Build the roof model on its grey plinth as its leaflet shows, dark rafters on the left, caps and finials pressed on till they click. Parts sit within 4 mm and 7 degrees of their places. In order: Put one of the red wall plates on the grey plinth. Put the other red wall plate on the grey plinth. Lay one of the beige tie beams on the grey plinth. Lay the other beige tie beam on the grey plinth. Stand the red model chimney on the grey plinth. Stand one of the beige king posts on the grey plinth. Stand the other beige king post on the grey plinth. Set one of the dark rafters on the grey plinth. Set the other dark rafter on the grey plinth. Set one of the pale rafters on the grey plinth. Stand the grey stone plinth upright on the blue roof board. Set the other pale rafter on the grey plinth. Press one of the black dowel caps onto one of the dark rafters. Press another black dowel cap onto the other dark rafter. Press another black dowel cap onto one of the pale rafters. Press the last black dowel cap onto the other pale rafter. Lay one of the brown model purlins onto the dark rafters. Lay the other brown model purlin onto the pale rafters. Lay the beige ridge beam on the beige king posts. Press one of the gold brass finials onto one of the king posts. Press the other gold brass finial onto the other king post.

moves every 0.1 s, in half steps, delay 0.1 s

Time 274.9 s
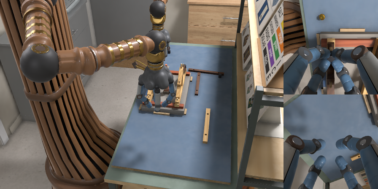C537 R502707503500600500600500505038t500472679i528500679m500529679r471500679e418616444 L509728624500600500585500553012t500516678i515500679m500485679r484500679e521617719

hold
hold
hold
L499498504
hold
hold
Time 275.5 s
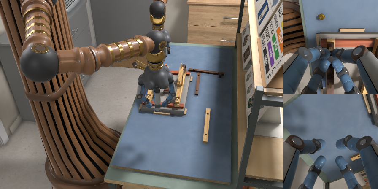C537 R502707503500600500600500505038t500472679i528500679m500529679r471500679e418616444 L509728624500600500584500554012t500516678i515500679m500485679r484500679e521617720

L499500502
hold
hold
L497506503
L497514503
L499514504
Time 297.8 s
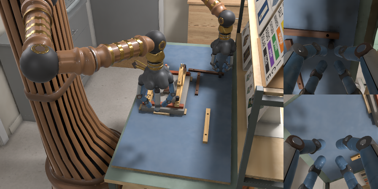C537 R502707503500600500600500505038t500472679i528500679m500529679r471500679e418616443 L592744617499600500584500554029t500524679i524500679m500476679r476500679e529628688

L499550508e496532477
L499534504
L497516501
Lt500498500i497500500m500504499r502500500
Lt500496500i496500500m500506499r505500500
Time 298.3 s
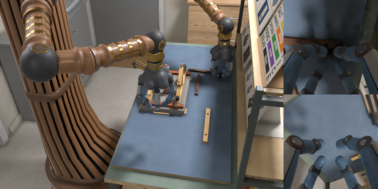C537 R502707503500600500600500505038t500472679i528500679m500529679r471500679e418616444 L593751618500600501584499554027t500522678i523500679m500476679r476500679e529632686

Lt500496501i495500500
Lt500497501i495501500m500505500r505500500
Lt500498501i496501500m500504500r505500500
Lt500498502i496501501m500504501r505500500
Lt500504502i501501500m500499500r505500500
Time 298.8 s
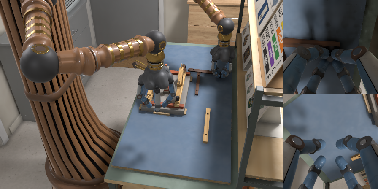C537 R502707503500600500600500504038t500472679i528500679m500529679r471500679e418616443 L593751618500600500585500553012t500514678i517500679m500482679r483500679e529633686

Lt500504501r506500499
Lt500497499i495500498m500504498r503500498
Lt500493497i490500496m500510496r508500495
Lt500492497i488500495m500512495r509500494
hold
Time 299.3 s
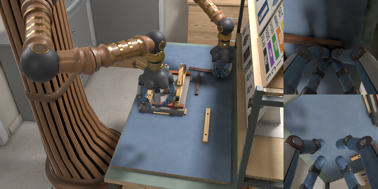C537 R502707503500600500600500505038t500472679i528500679m500529679r471500679e418616444 L592752618500600500584500554012t500515679i517500679m500484679r485500679e528633686

hold
L497474501
L496446500
L489416496e510450514
L476398489e508438518
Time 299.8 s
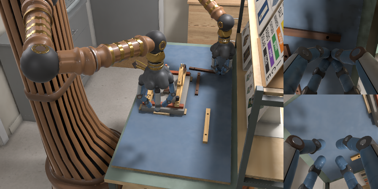C537 R502707503500600500600500505038t500472679i528500679m500529679r471500679e418616443 L591742617500600500584500554011t500515679i516500679m499484679r486500678e529626690

L465386480e506432519
L458386476e506434513
L453386472e503430510
L450388473e502434505
L444394468e500438500
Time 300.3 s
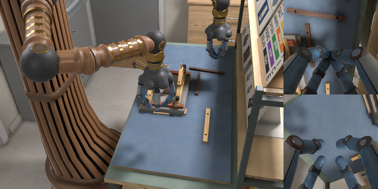C537 R502706503500600500600500505038t500472679i528500679m500529679r471500679e418616444 L582714611501600500584499554011t500515679i517500679m499484679r486500678e530610695

L432404460e500450494
L420418451i488500494r508500496e501456485
L407440446e502464477
L397464440e504476465
L393480437e507488458
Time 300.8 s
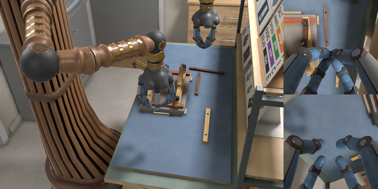C537 R502707503500600500600500505038t500472679i528500679m500529679r471500679e418617444 L558693597501600500584499554011t500515679i516500679m499484679r485500679e530592693

L394492435e508494450
L392498434e508498443
L392500436e508502439
L393502438e507506434
L395514439e506512432
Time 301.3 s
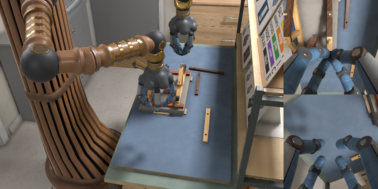C537 R502707503500600500600500505038t500472679i528500679m500529679r471500679e418616444 L530692579501600501584499554011t500515679i516500679m499484679r485500679e532590678

L397528440e505522425
L401546444e503536422
L410562449e501546423
L421580455e498560426
L433592462e496568432
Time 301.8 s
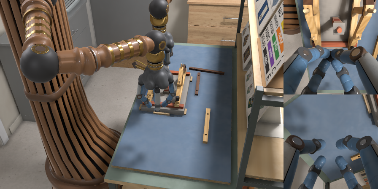C537 R502707503500600500600500505038t500472679i528500679m500529679r471500679e419617444 L505707563500600501584499554011t500515679i516500679m499484679r485500679e532600656

L442590467e491568439
L450584475e489560449
L465566485t499493496r507499496e491548467
L481544493e495534485
L492522499e498518495
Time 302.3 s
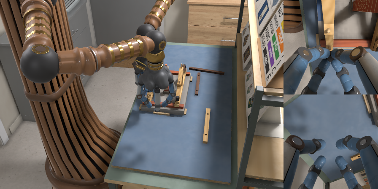C537 R502707503500600500600500505038t500472679i528500679m500529679r471500679e419616444 L494727556500600501584500554011t500514679i516500679m499484679r485500679e530614644

hold
hold
hold
L499506502
L500512504t499494497m502511495
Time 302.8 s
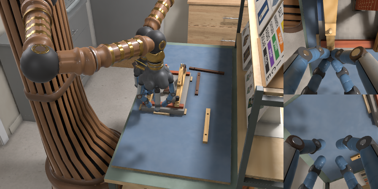C537 R502707503500600500600500505038t500472679i528500679m500529679r471500679e419616444 L493728556500600500584500554011t500514678i516500679m499484679r485500679e530615644

L500512504497500501500
L499508504
L499506504
L499504504
L497504501t499494497m501511494r507500497
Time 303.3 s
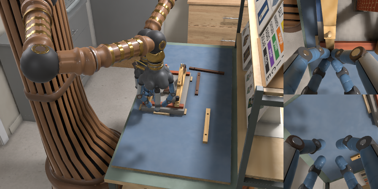C537 R502707503500600500600500505038t500472679i528500679m500529679r471500679e419616444 L494731557499600499584501554011t500515679i516500679m499484679r485500679e530617645

L497504501t499494497
L499504502t499493497
L499504504t499493496r507499496
Lt499493496
Lt499493496
